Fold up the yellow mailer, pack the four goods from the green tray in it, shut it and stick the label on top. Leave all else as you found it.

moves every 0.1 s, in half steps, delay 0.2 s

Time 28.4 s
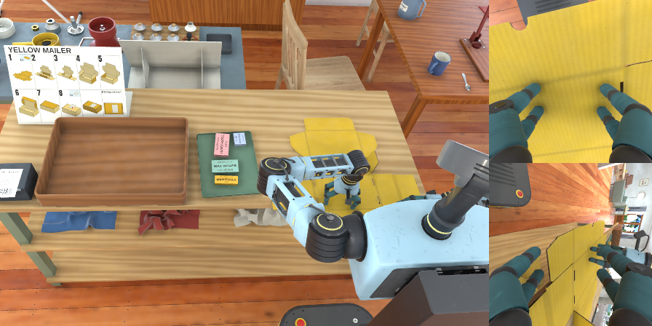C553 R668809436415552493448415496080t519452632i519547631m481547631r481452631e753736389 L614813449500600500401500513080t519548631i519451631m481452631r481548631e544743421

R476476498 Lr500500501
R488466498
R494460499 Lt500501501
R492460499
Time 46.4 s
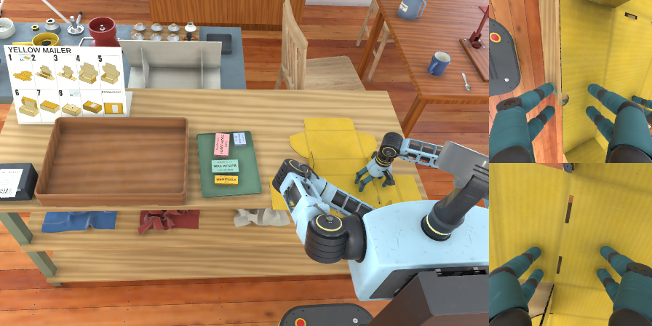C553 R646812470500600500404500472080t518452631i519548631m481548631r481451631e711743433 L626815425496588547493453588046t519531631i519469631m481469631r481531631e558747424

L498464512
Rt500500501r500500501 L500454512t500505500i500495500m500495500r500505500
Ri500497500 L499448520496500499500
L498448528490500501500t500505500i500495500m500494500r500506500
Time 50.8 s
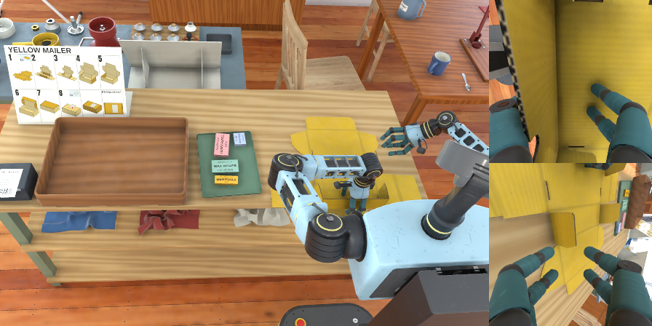C553 R660792502424565506435424505042t519470631i519528631m481528631r481472631e722746426 L624813448500600502493498600058t519535631i519461631m481461631r481532631e553742424

R437524519502510514500
R439522501
R447518492
R461514490
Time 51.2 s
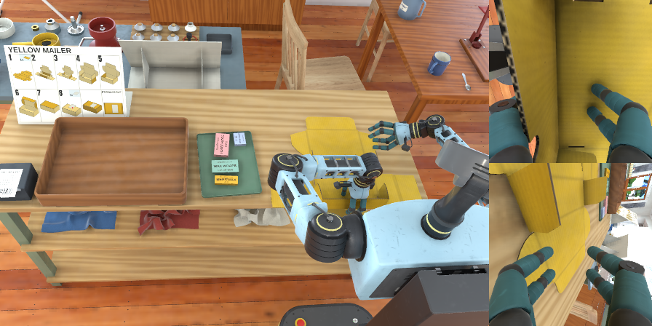C553 R650796512415551515450414509045t519469631i519531631m481531631r481469631e708750431 L624813448500600502493498600059t519536630i519461631m481460630r481533630e553742424

R477508493 Lm500500501
hold
hold
hold
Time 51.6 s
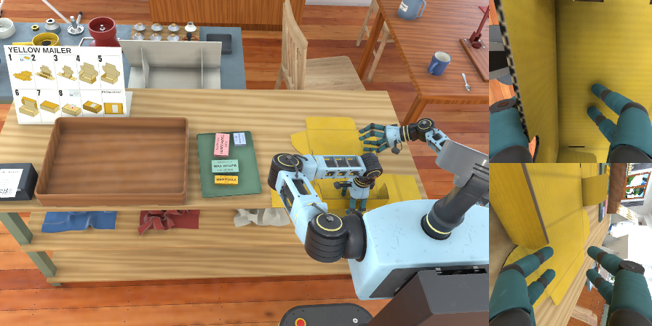C553 R643799511415550516451414509045t519469631i519531631m481531631r481469631e706752430 L624813448500600502493498600059t519536630i519461631m481460630r481533630e553742424

R501498490504502501500
R504494476510502503500
R505480464521498505500
R504468460533492507500
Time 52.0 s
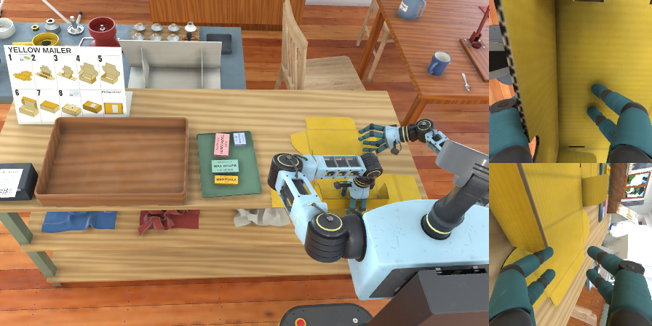C553 R642799510415550516451413509045t519469631i519531631m481531631r481469631e707752430 L624813448500600502493498600059t519536630i519461631m481459631r481533630e552742424

R502462456541488508500
R501464452545488509500
R501466450547488509500t501498500
R502468448547488507500
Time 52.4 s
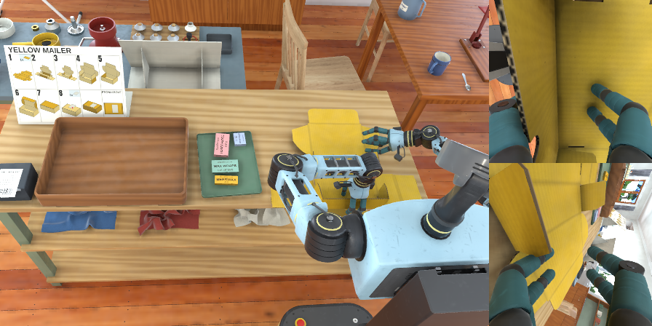C553 R643794504413543523454412489045t518470631i519531631m481531631r481469631e718755423 L624813448500600502493498600058t519535630i519461631m481459631r481533630e552742424

R502474448546486507500t501499499
R502480446544484506500
R502484446544482506500t500501499
R502488444544482506500
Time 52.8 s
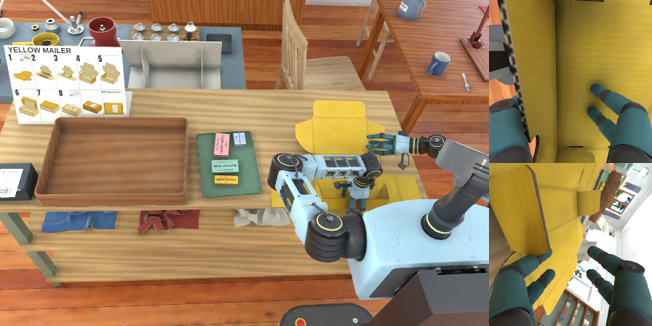C553 R644788496409533527459417461047t519467631i519531631m481531631r481469631e726758414 L624813448500600502493498600058t519535630i519461631m481459631r481533630e552742424

R502492444544482506500
R505496442544484506500t501502500
R505500442542484506500
R504502444541482508500t501502501
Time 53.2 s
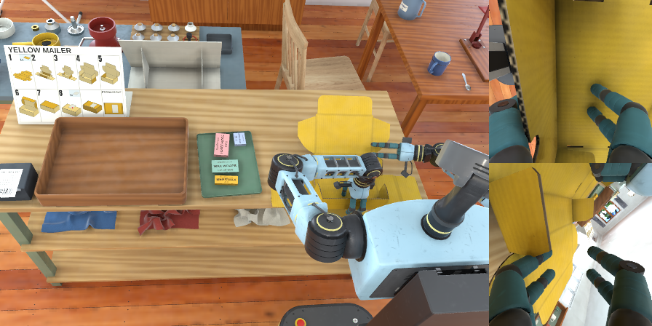C553 R644785487406523525467430437047t518468630i519531631m481531631r481469631e730762407 L624813448500600502493498600058t519535630i519461631m481460631r481533630e552742424

R506508446539478508500
R506510448539474508500
R508514449538472506500
R507516451538472506500
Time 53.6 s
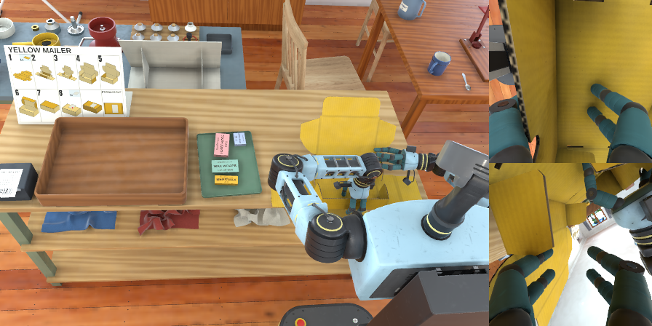C553 R646785478403514519477448418045t519469631i519531631m481531631r481469631e731765400 L624813448500600502493498600058t519535630i519461631m481460631r481533630e552742424

R509520453539472508500
R509522453539472510500
R509526455539474510500
R508530457539478508500t500500499
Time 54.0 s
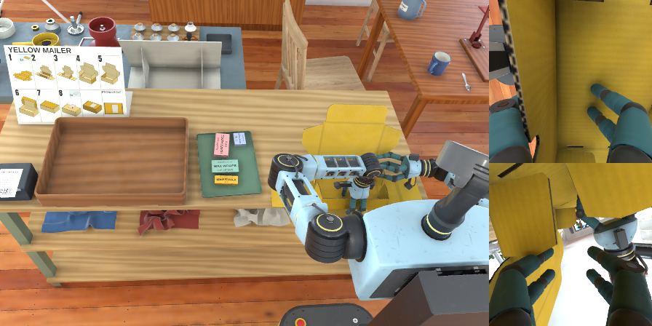C553 R647787469400508505493469405045t519470631i519531631m481531631r481469631e730768397 L624813448500600502493498600058t519535630i519461631m481460631r481533630e552742424

R506526471536486505500
R504522486528492504500t500499500
R502518498518496503500
R500516500t500498500 L498510500r500502501
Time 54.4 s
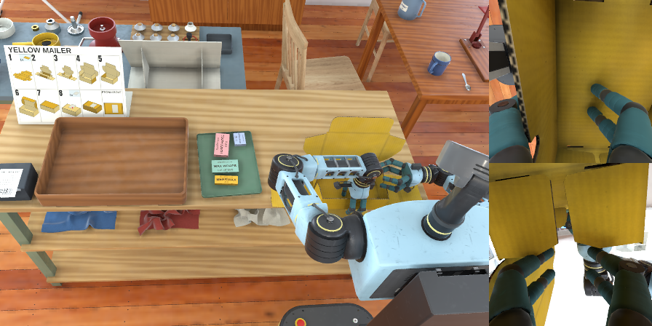C553 R649790463400504495505492400045t518470631i519531631m481531631r481469631e728771395 L624813448500600502493498600058t519535630i519461631m481460631r481533630e553742424

R498514502502500500500t501498500 L496500499t500503501i500499501m500500499r500504501
L494484499t500505501i500498501m500499500r500507501
Rt501497500 L488454496496502499500t500512501i500492501m500492500r500514501
R500512500498500500500 L483422489i500492500r500512500
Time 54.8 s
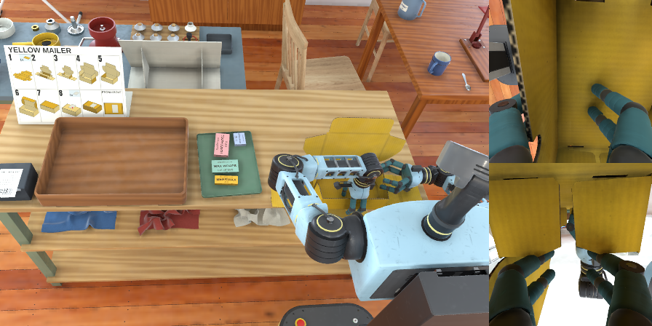C553 R649791463400503494506498400044t518470631i519531631m481531631r481469631e727771396 L624812448500600502493498600060t519537631i519460631m481460631r481535631e553742424

L472396484
Rt501495501 L462386480496494499500t500503499
L448398480493474495500
L436422478489452490500
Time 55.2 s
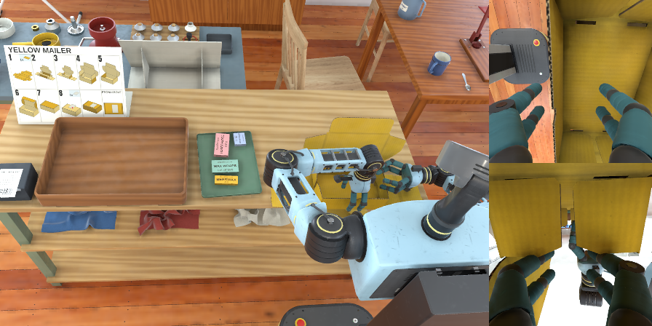C553 R649791463400504495505499400044t518471631i519531631m481531631r481469631e727771395 L621799446501600501493499600078t519547632i519453631m481453631r481547631e548737425

L422454478484426485500
Rt501496500 L414478479481406481500
L408492480477394478500
Ri500500499 L408494480477390478500
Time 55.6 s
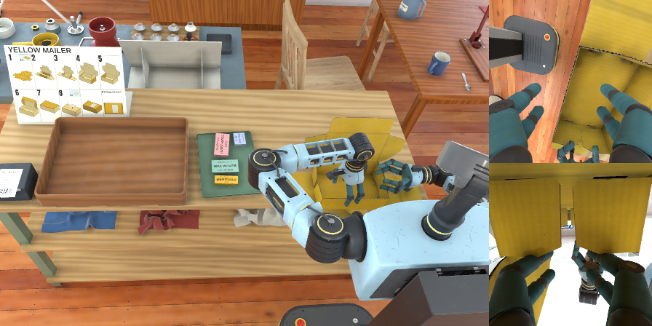C553 R649791463400504495505499400046t518469631i519531631m481531631r481469631e728771395 L610786442508600496464506593080t519548631i519452631m481452631r481548631e536732420

L408496480477390478500
L408496478477392478500e410484384
L408500478477396474500e416472370
L408504478479406467500
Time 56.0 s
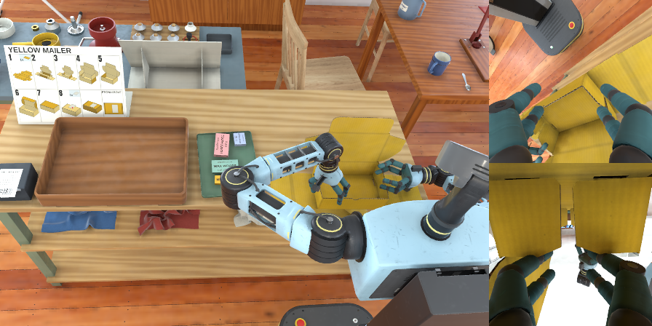C553 R649791463400504495505499400046t518469631i519531630m481531631r481469631e728771395 L595785439525597495418524551080t519548631i519452631m481452631r481548631e518733404

Rt502497500i500501501 L408516476479432450500
L405528474484458433500
L403540474492480418500
Rt501497500 L404548478501490413500
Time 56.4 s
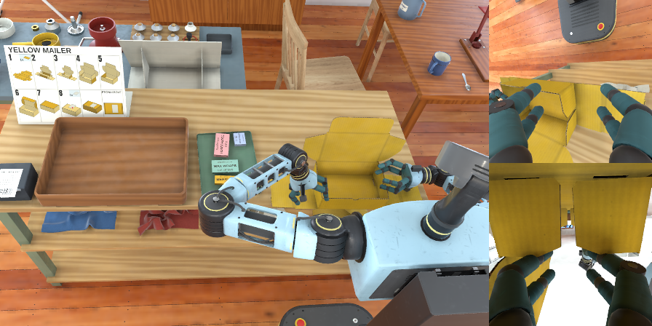C553 R649791463400504495505499400046t519469631i519531631m481531631r481469631e728771395 L580786434548588500412548502080t519548631i519452631m481452631r481548631e505728381

L419542486505494424500
Ri500501500 L442532493507496442500
Rt500497500 L470518498505498466500
hold
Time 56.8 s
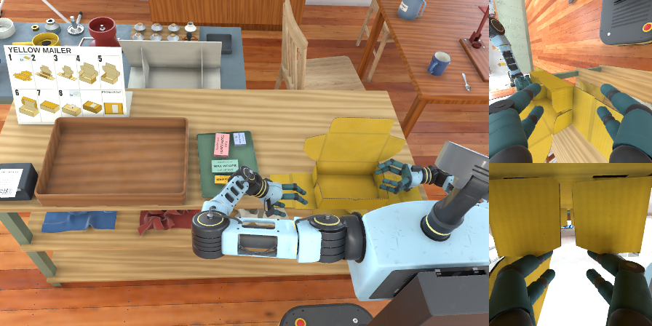C553 R649791462400504495505499400046t519469631i519531631m481531631r481469631e728771395 L565793430583556504444583496080t519548631i519452631m481452631r481548631e502724364

hold
L502500500
L502500500500500500500
hold
hold
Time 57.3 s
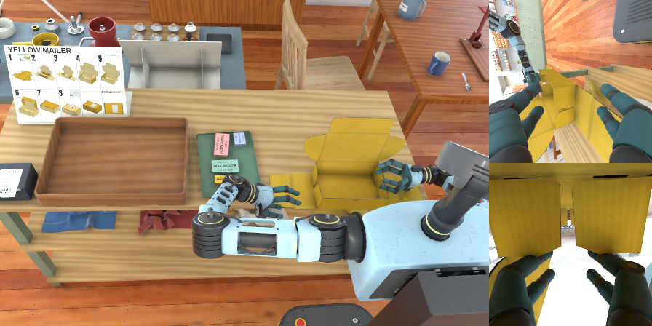C553 R649791463400504494505499400046t519469631i519531631m481531631r481469631e728771395 L562794430588547505453588498080t519548631i519452631m481452631r481548631e502726365

L502516502
Rt500497501 L501536504
L501560506498502500500
L501574510
Rt501498500 L499570518500502500500
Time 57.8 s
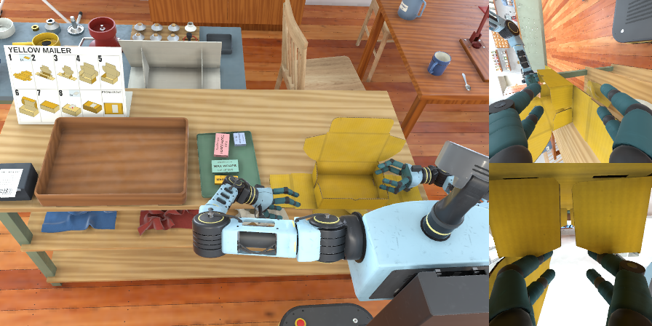C553 R649791463400504495505499400047t518468631i519531631m481531631r481469631e728771395 L562797430588547505453588498080t519548631i519452631m481452631r481548631e503727366

L500554528
L499530532
L501512533500500502500
L501494522
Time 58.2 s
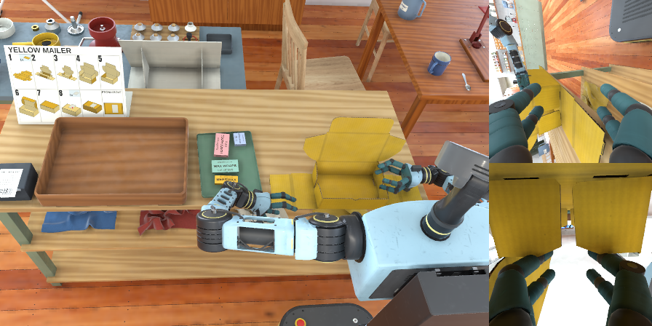C553 R649791463400504495505499400046t518469631i519531631m481531631r481469631e728771395 L562808433589546504454589498080t519548631i519452631m481452631r481548631e504734372

L502482512t500499500r500499500
L499468504t500493500i500508500m500508500r500491500
L500454502t500486501i500519500m500519500r500481500
L503440507t500477498i500534495m500534495r500466495
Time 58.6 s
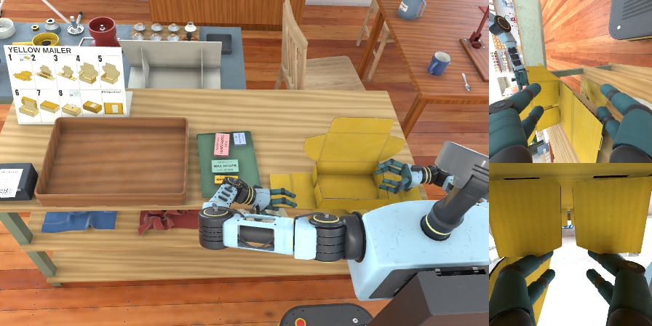C553 R649791463400504494505499400046t518469631i519531631m481531631r481469631e728771395 L562808437588547504453588498080t519548631i519452631m481452631r481548631e505736375

Ri500499500 L510430514t500477497i500534493m500534493r500466493
L522422515t500504500i500493500m500493500r500507500
L532418515t500508501i500485502m500485502r500516502
L541420510501500496500t500512502i500481503m500481503r500524503
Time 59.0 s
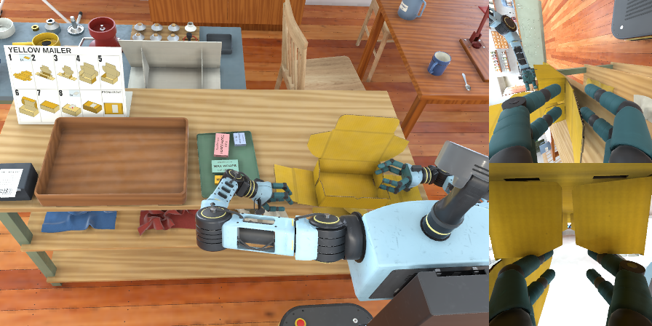C553 R649791463400504494505499400046t518469631i519531631m481531631r481469631e728771395 L563797438588547504453588498024t519524629i519484628m481484628r481518628e504732372

Ri500501500 L550424505501500492500t500501501i500494501m500494501r500512501
Rt501497499 L560434505500500488500t500499500
L568442504500500486500t500495500i500504500m500504500r500504500
L576452503500502486500t500493498i500512498m500512498r500487499
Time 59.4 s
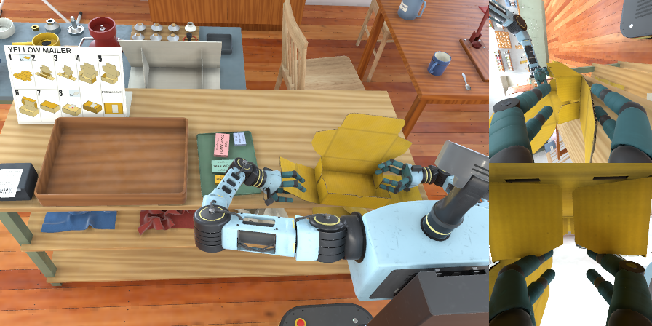C553 R649791463400504494505499400045t518469631i519530631m481531631r481469631e728771395 L569784440589545504455589498053t519535631i519466631m481466631r481542631e503728370

Rt501497500 L580460504500502486500t500485497i500524494m500524494r500472496
L582472504500500488500t500486496i500524493m500524493r500469495
Rt501497501 L582482504502500488500t500495499i500510497m500510497r500484498
Ri500501501 L574492503t500507503i500487504m500487504r500502502e509512534
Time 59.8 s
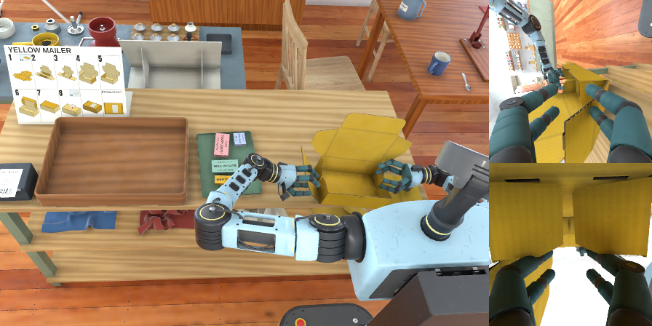C553 R649791463400504494505499400046t519469630i519531631m481531631r481469631e728771396 L582776440592539504461592498027t519524629i519480629m481481629r481530630e503728372

Rt501498501 L568500502501500494500t500509503m500481505r500506502
L562510503m500482504r500506502
L556518502m500488502
Ri500502500 L534528503r500500501
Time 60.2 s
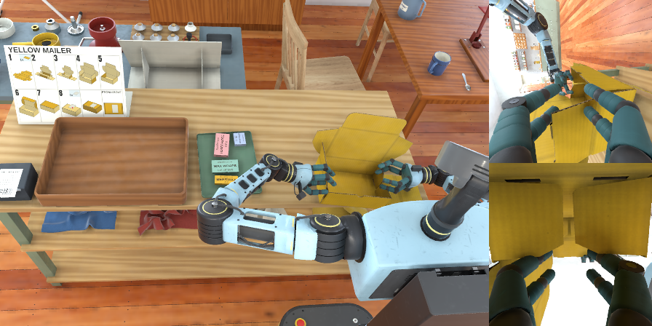C553 R649791463400504495505499400046t519468631i519531632m481531631r481469631e728771395 L595774441594535504465594499035t519527631i519476630m481473631r481529631e505731377

L510536501m500502500r500498501
L486542500m500506499
Rt501499501 L470540498m500507499
Ri500502499 L474530498
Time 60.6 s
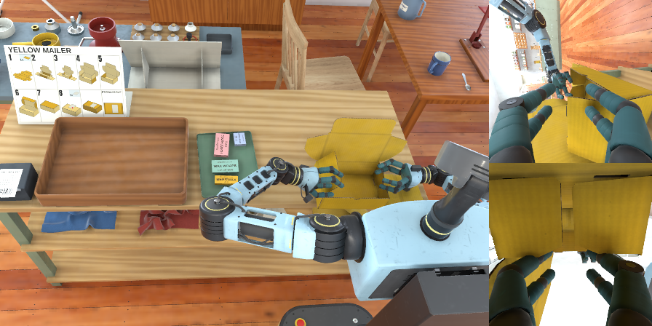C553 R648791463400504494506499400047t519468631i519531632m481531631r481469631e727771396 L599779441594534504466594499040t519528631i519472631m481466632r481529631e506734380

hold
Rt500499500
Lr500505501
Rt500499499 L502502500
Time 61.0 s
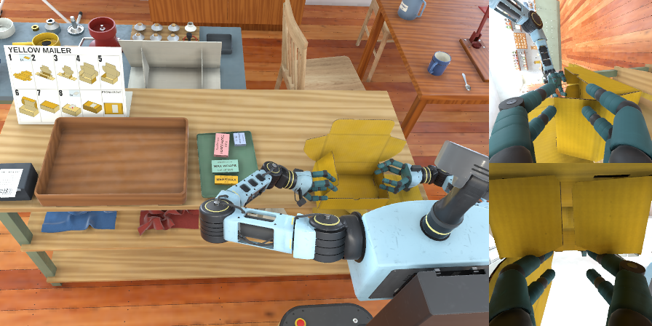C553 R648791463400504494506499400046t519469632i519531631m481531631r481469631e727771396 L595783441594534504466594499040t519528631i519472631m481471631r481525631e506735379

Lr500507501
L502502500499500504500t500505500i500494500m500495500r500513500
Ri500502501 L502506500500500516500t500506500r500515500
L504510501497500532500m500495500r500516500
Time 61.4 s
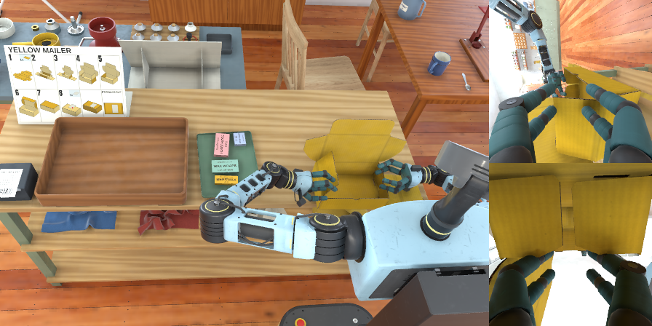C553 R649791463400504494506498400045t519470631i519531630m481531631r481469631e727771396 L595783441594534504466594499040t519528631i519472631m481471631r481525631e506735379

L504514501498500542500r500513500
Rt501497500 L506516501497500546500t500505500i500494500m500494500r500516499
L504516501498500538500t500505501m500493500r500506500
L502514500498500526500t500505500m500493500r500499500
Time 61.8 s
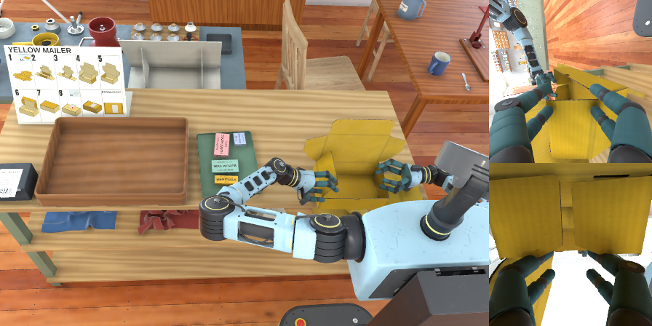C553 R649791463400504494506498400045t519470631i519531631m481531631r481469631e727771396 L595785441586550504450587498051t519534631i519466631m481466631r481540631e506733380

L500514500501500510500t500502500r500495501
Rt500498500 L500516500500500500500t500504500i500495500m500494500r500498501
L502518500i500496500
L504518501r500501500
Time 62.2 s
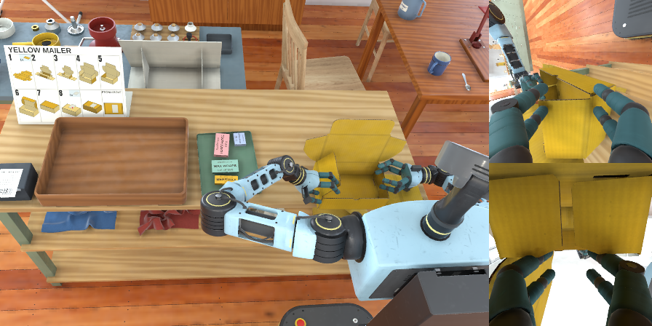C553 R649791463400504494506498400046t519469631i519531631m481531631r481469631e727771396 L595788441579562504438579497061t519539631i519462631m481459631r481542631e506731382

L506518501500500502500
L508518499499500508500t500499500m500504500
Rt501498501 L512520500499500520500t500496500i500506500m500507501r500495500
L514520500497500532500t500491499i500515499m500516500r500486499
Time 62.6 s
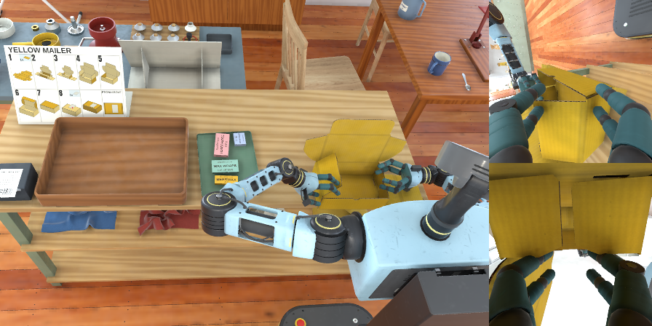C553 R649791463400504494506498400046t518469631i519531631m481531631r481469631e727771396 L596791441579561504439579497067t519542631i519458631m481452631r481542632e506732383

L516520500498500540500t500481497i500529495m500531497r500472495
L514520502498500544500t500479496i500531492m500535494r500469492
L514518500499500546500t500503501i500494501m500502500r500502500
L516518502499500548500t500507502i500487503m500495501r500504501
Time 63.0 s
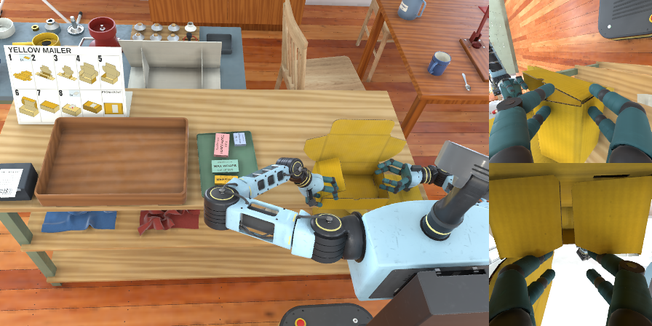C553 R648791463400504494506498400046t519469631i519531631m481531631r481469631e727771396 L597795441567574503426568496036t519529630i519476630m481468631r481531631e508732387

Ri500502500 L514520502499500548500m500490502r500508502
L510522501497500548500m500493501
L504522501497500546500r500501500e547488568
L502522500497500546500i500501500m500498501
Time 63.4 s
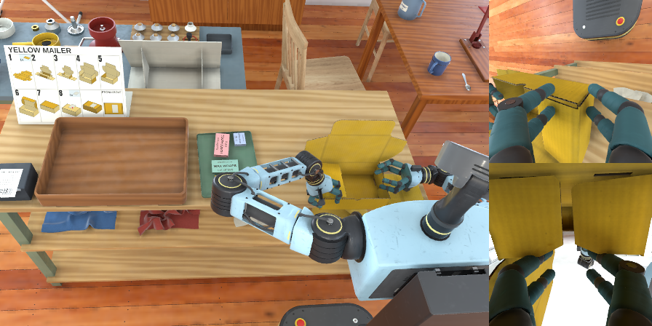C553 R649791463400504494506498400046t519469632i519531631m481531631r481469631e727771396 L598798441545589502411545496045t519532631i519470631m481469631r481532631e512730396

L500522500499500546500t500494499i500510498m500510499r500491499
Rt500498499 L500522500499500546500m500512499r500490499
L498524500498500544500t500494499
L496524499498500540500t500495499i500506499m500510498r500493499
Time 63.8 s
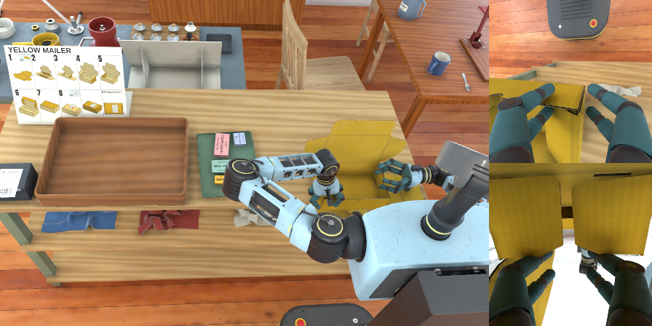C553 R649791463400504494506498400046t519469632i519531631m481531631r481469631e727771396 L598802441520598501402520495039t519529631i519473631m481468631r481529631e520728407

L494524499498500528500t500495500i500505500m500509499r500494499
L494520499499500518500t500496500i500505500r500495499
L492516499499500506500t500496500i500505500m500507500r500496500
L490512499500500500500t500496499i500505499m500506499r500496499
